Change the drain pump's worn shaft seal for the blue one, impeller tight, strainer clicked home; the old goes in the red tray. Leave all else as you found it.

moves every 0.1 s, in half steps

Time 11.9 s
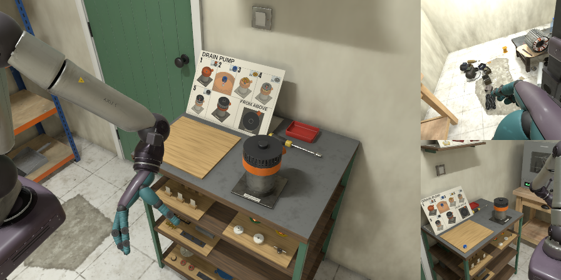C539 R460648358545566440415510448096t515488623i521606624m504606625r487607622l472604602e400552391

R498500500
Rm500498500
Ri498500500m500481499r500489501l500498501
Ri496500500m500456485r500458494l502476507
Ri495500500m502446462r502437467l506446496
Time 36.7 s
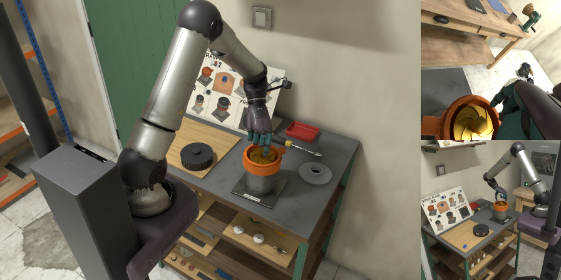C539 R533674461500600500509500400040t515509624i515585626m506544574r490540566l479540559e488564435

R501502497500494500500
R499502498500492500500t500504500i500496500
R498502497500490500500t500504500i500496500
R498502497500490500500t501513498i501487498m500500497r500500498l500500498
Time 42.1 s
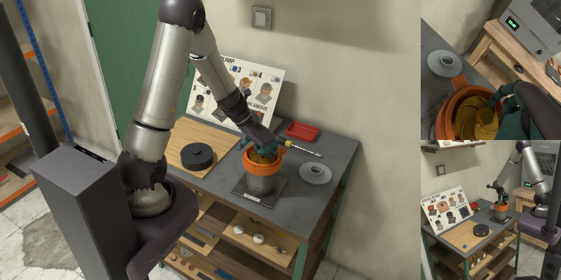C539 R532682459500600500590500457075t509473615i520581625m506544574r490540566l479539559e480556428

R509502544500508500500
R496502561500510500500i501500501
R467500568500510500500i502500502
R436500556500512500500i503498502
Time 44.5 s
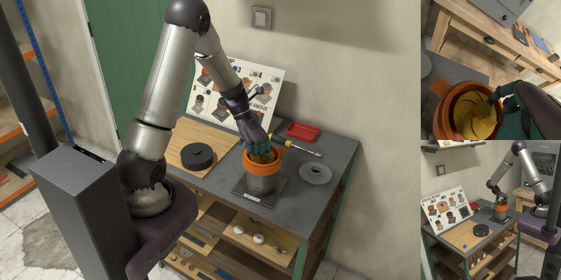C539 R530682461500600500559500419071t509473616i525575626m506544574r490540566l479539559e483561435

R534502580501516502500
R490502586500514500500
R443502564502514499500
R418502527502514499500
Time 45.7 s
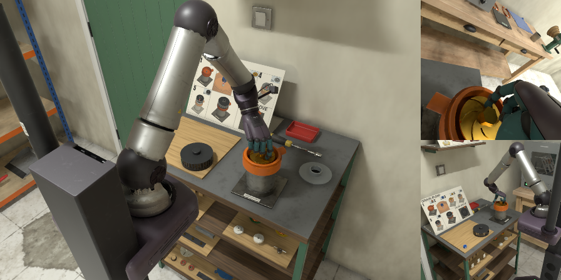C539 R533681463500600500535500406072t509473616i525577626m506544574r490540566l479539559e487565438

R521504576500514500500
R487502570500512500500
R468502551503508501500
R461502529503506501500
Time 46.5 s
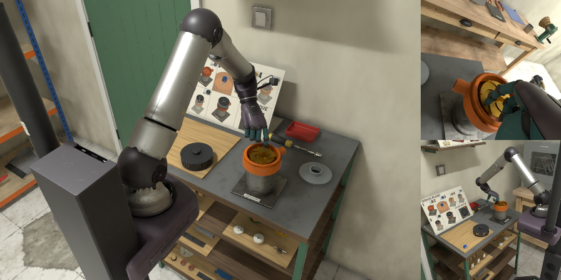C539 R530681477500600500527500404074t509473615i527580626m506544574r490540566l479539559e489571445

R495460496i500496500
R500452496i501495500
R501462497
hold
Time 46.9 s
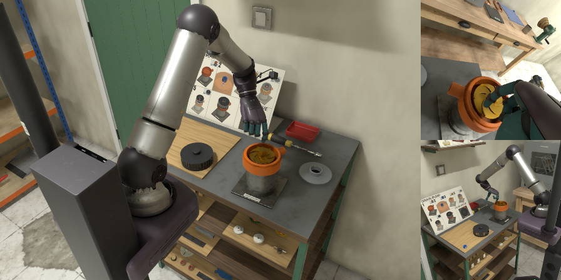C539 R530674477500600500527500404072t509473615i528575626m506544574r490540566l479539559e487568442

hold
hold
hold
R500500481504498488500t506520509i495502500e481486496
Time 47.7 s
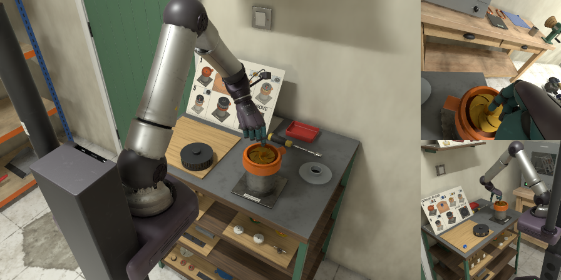C539 R531674471517598506530500405045t515500625i515575625m506544574r490540566l479539559e480562438

R502504447513490461500t500511500
R502502447512492462500t500511500
R501504452511492465500t500511500
R501512467509494476500t500505500
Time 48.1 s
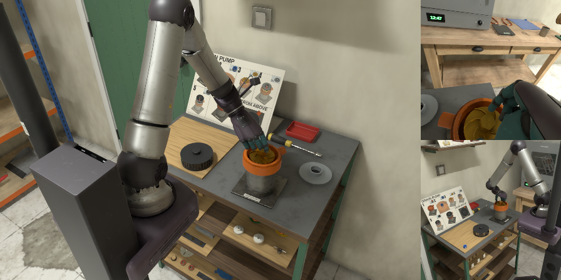C539 R532675462540591515536500407029t515515625i515574625m506544574r490540566l479539559e473558436

R500522481t500507499i500490498m500500499r500500499l500500499
R500526493t500504500i499500500m500500501r500500501l501500500
R500524496t501510499i501493499m500500499r500500499
R500516496t500501500i500505501m500500501r500500501l500500501
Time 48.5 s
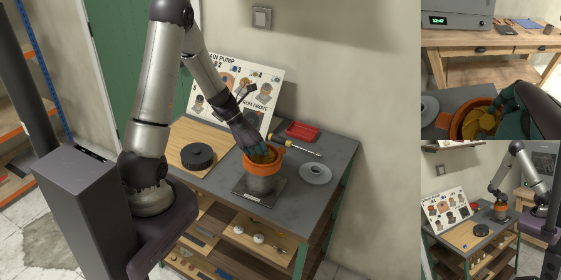C539 R532679461542589517537500407018t516523624i516568625m506544574r490540566l479539559e473559438

hold
hold
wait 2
Rt500505500i500495500
hold
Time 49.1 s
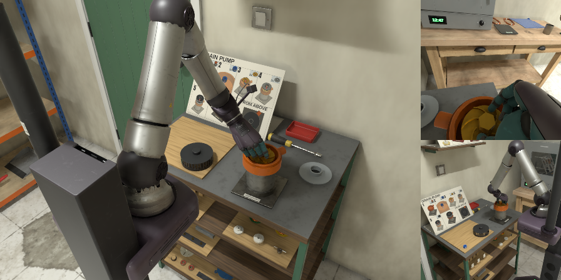C539 R532679461542589517537500407022t515521624i515572625m506544574r490540566l478539560e473560439

Ri500495500
Rt500504500i500495500
Rt500499500i500495500
Ri500495500
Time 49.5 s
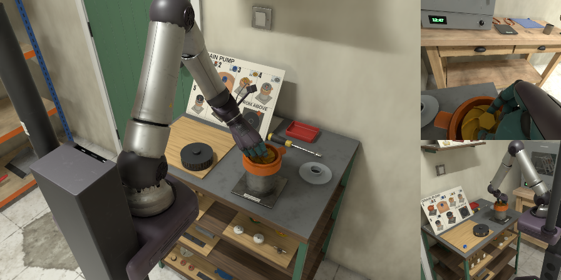C539 R532679461542589517537500407015t515525624i515567626m506544574r490540566l478539560e473560439

Rt500503499i500497499
Rt500511498i501491497m500500498r500500498l501500498
Rt501517496i502485495m500500497r500500497l501500497
Rt501517496i502484495m500500497r500500497
Rt501517496m500500497r500500497l501500497
Rm500500497r500500497
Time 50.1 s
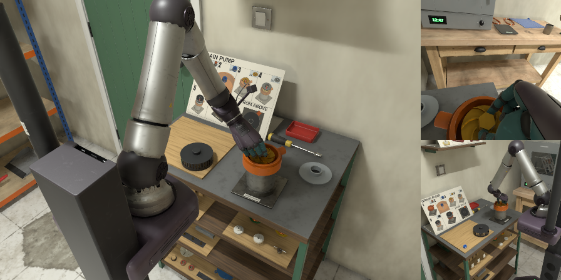C539 R532679461542589517537500407013t515526624i515564625m507544572r490540563l479539557e473560439

Rm500500497r500500497l500500498
R501498497i503484495m500500497r500500497l500500498
hold
Rm500500497r500501497l500501498
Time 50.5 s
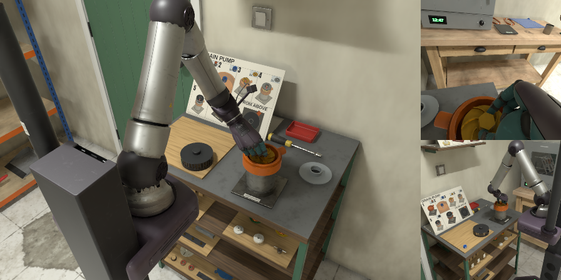C539 R532679461542589517537500407013t515526624i515564625m507544568r490540560l479539554e473560439

hold
Rm500500497l500501498
Rr499501499
hold
R499496498t502516496m500501499r500501499l500501499
R500480500
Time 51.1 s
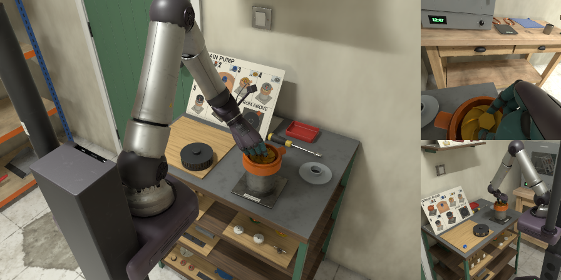C539 R532679461542589517537500407013t515526624i516564625m507544564r490541557l478541552e473560439

R500462507
R496452535500496500500r499502499
R491450569500494500500
R483462602500490500500
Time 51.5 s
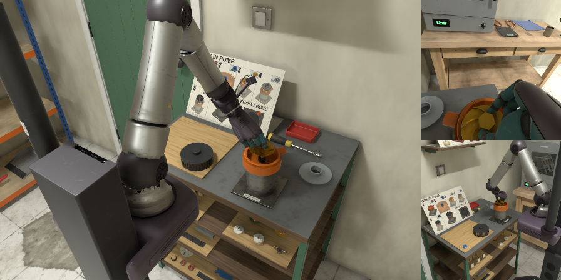C539 R532673466542589517538500408014t515526624i516564625m507545563r490543556l478542551e472558436

R476478621500490500500
R473498627500490500500e493540561
R472516628500490500500
R473542620502490499500
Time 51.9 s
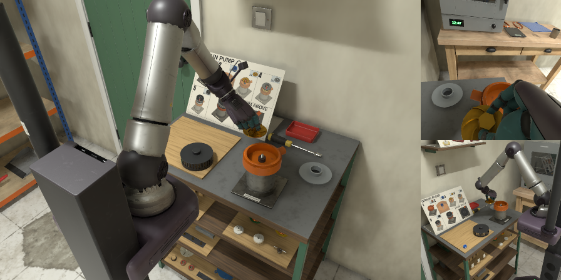C539 R528671488541589519543500410014t515526624i516564625m507545563r490543556l478542551e471563445

R477566606502490499500
R483594583502490499500
R490612563500490500500
R495626538500490500500
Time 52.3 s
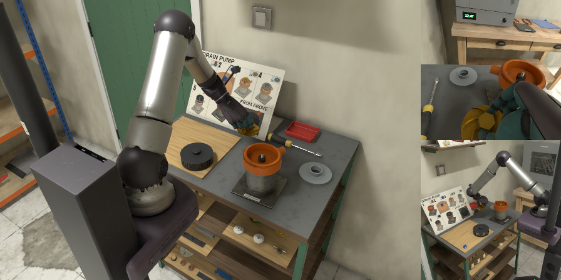C539 R524686504540589521548499412014t515526624i516564625m507545563r490543556l478542551e472577458

R499630522503492501500t503517495e506592562
R501628506503492501500e503588554
R502618496503492501500
R501594494
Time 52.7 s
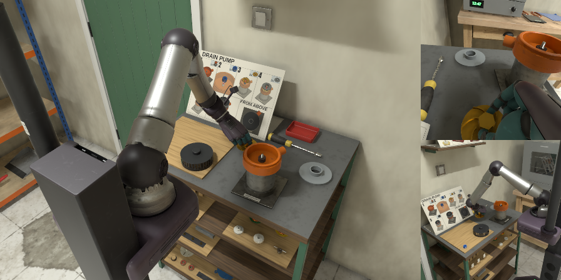C539 R524706508539589523552500415013t516526624i516564625m507545563r490543556l478542551e473592468

R502566492
R501534494
hold
R501502497500500500500
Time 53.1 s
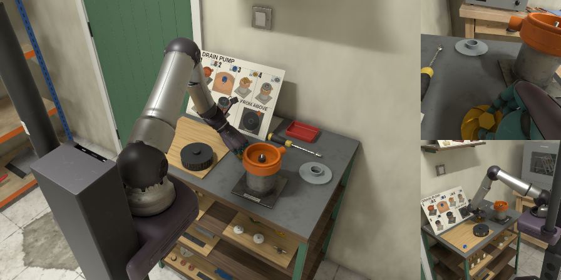C539 R524717507538589524554500416013t516526624i516564625m507545563r490543556l478542551e473598471

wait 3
Rt501508498i501492498
R501498497t499500500i500499500
R501496497t500498500i500502500
R501492497t500496500i500504500
R501474497t500490500i500511500m500499503r500499502l500499501
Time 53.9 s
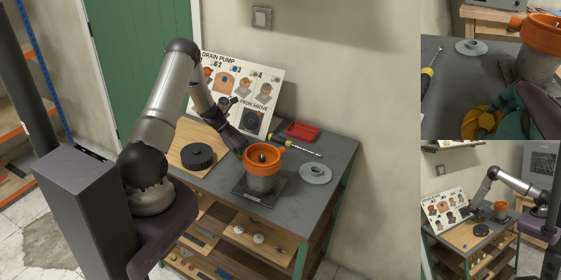C539 R524717507538589524554500416018t515523624i516567625m507545563r490543556l478542551e473598471

R501448497498498501500i500511500m500499506r501496503l501497503
R501414494498492504500t500495500m500500506r500499505l501498505
R503388489496488505500m499500506r500499503e497410450
R504372481494486506500m499500505r500501505l500500502e496400437
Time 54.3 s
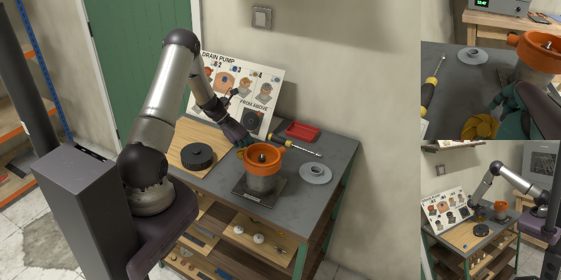C539 R524707507537590524556500417030t515516624i516578625m507544569r490541560l479539555e474588466

R505368471494486506500l500500502e495398428
R510372456493486507500i499500500m500500502e498400417
R514380439494486509500r500500502l501500502e498402409
R516396419494484509500
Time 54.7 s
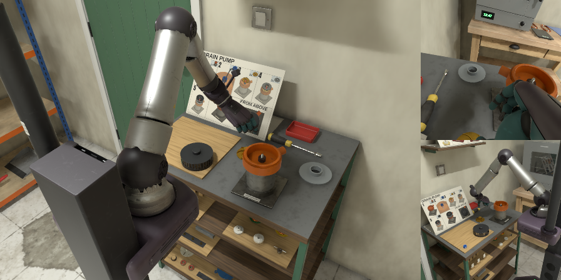C539 R526683500530592524563499423030t515516624i515578625m506544574r490541564l479539557e473570452

R519414401493484507500l500500502
R520440384493484507500r500499501
R522466373493486507500
R524494368494486506500
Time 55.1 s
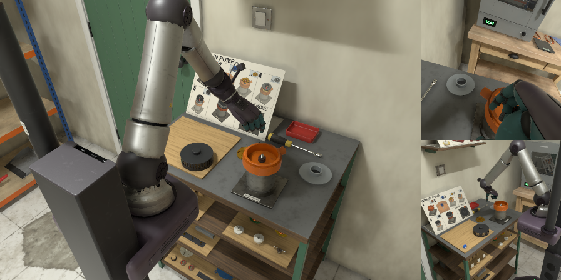C539 R528672485525594523570499428030t515516624i515578625m506544574r490541566l478539559e472557435

R524516372494486506500
R518532392494488506500
R513538419494490506500
R507528451
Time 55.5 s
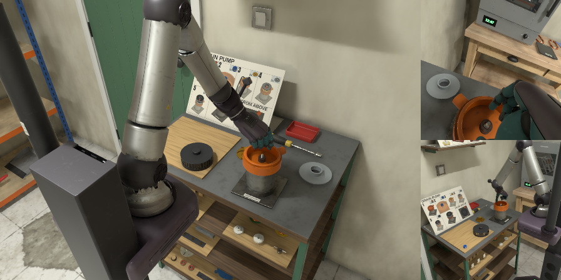C539 R532675463519596521576500435030t515516624i515578625m506544574r490540566l478539559e473554428

hold
hold
hold
R499500498
hold
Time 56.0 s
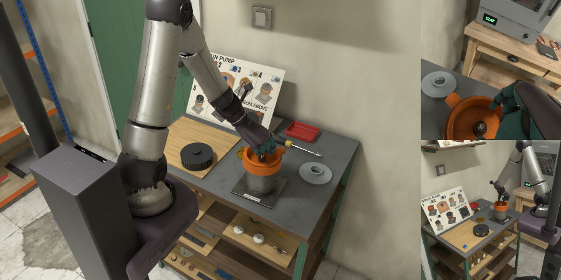C539 R532677461518596521577500436030t515516624i515578625m506544574r490540566l478539559e473554428

R500512500t499505500i500495500
R502534499
R502550499i500495500
R502552499t500504500i500495500
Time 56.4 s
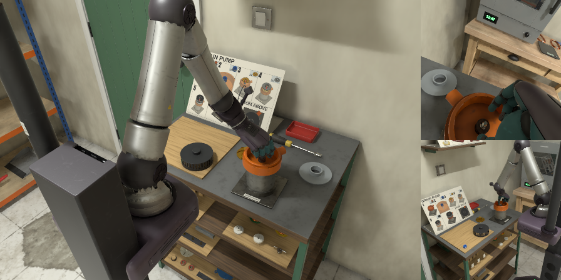C539 R533681461518596521577500436024t515520624i515574625m506544574r490540566l478539559e475556432

R501538497i500495500
R500522496t500504500i500495500
R500508496t500504500i500495500
Rt500504500i500495500
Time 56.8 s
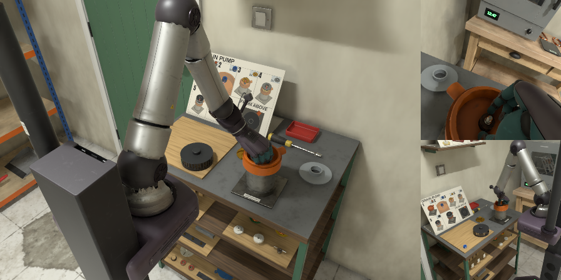C539 R533687461518596521577500436018t515523624i515569626m506544574r490540566l478539559e477559436

R501498497t500504500i500494500
Rt500504500i500494500
Rt500505500i500499500
Rt500503500i500496499
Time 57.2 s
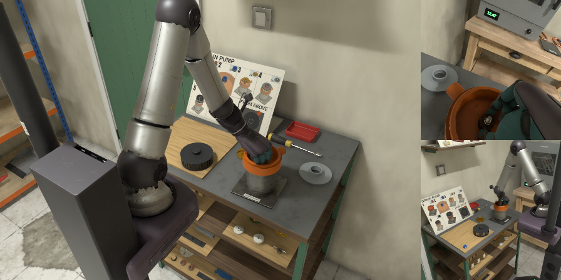C539 R533687461518596521577500436012t515527625i515564626m506544574r490540566l478539559e477559436

R499500498t500507498i501491497m500500499r500500499l501500499
Rt501511497i502486496m500500497r500500497l501500497
R501488497t501512496i502486495
R499466498t501513497i502485496m500500497r500500497l501500497
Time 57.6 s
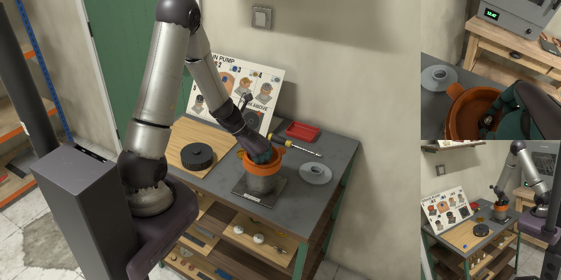C539 R533687461518596521577500436011t515528624i515563626m506544572r490540564l479539557e477559436

R500440500502498499500m500500497r500500497
R501422502503494501500i502486496m500500497l501501498
R513422520503488501500m500500497r500500497l500500498
R531438546500484500500
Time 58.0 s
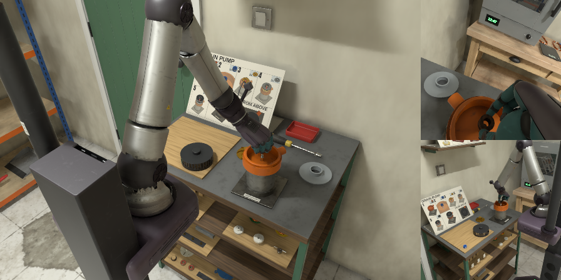C539 R533677461518596522578500437011t515527625i515562626m506544568r490540561l479540555e473553426

R551466574502480499500t502514496m500500497r500501497l500500498
R565498596502478499500e533530541
R573522603502478499500i502487496m500500497e546544559
R579534604503476498500m500500497r499501498l500501499e553554566
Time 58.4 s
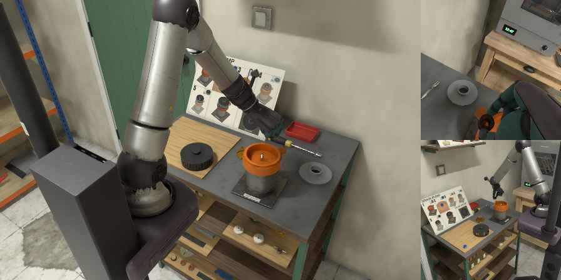C539 R543673477514596524585500448011t515527624i515562626m506544565r491541558l479540552e477556430

R579540601503476498500e558560563
R579544601504476500500e560566559
R580548599504476500500m500501500r500502499l500501499
R580550599503476498500
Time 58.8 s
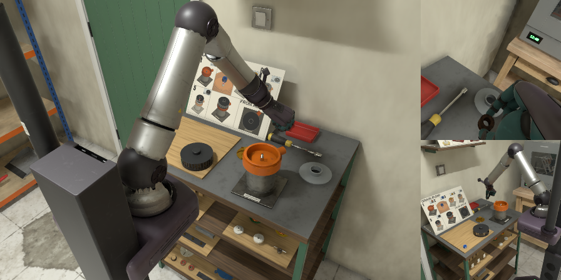C539 R556680495511596527592501460011t515527624i515562626m506545563r490542556l478541551e488567440

R582550597505476497500
R580552599505476497500
R582554597506476499500
R581556596504476500500
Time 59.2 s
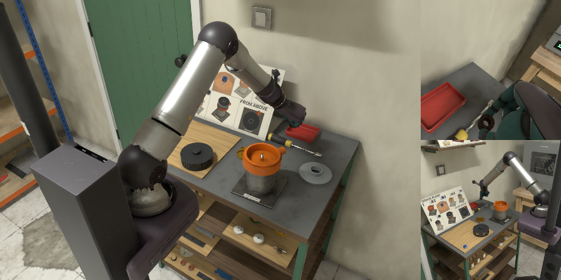C539 R568688510508595530596501472011t515527624i515562626m506545563r490543556l478541551e500582447

R581558593503476498500
R580562591503476498500
R571564581505478497500
R558564563505480497500
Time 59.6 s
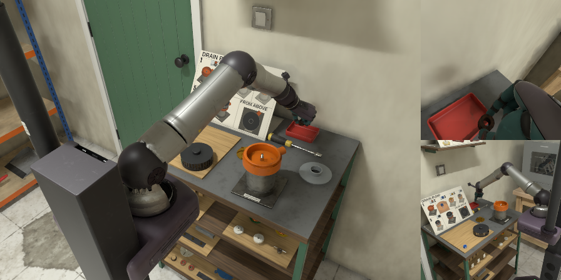C539 R583700529503595532599501488011t515527624i515562626m506545563r490543556l478541551e512603450

R537550541503486498500
R519530519
hold
R500502500
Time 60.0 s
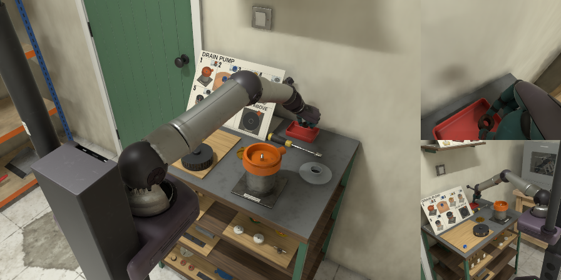C539 R588706534502594533600500494011t515527624i515562626m506545563r490543556l478541551e515615451

hold
hold
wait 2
R496498498
hold
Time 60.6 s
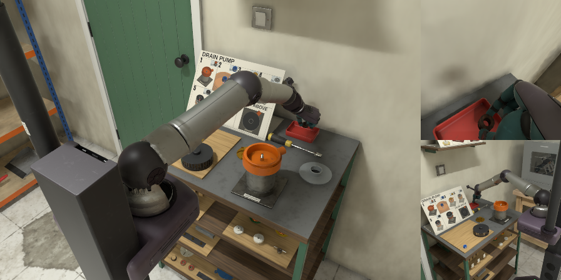C539 R588706534502594534600500494011t515527624i515562626m506545563r490543556l478541551e515616451

hold
hold
R496510509512500500500e495510510
R496522519521500499500
R494536520523500500500
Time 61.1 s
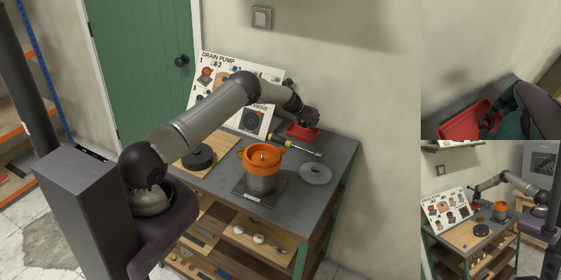C539 R588707535502593537600500494011t515527624i515562626m506545563r490543556l478541551e514616452

R496542512521500499500
R498546504513500499500
R499544498
R499532498
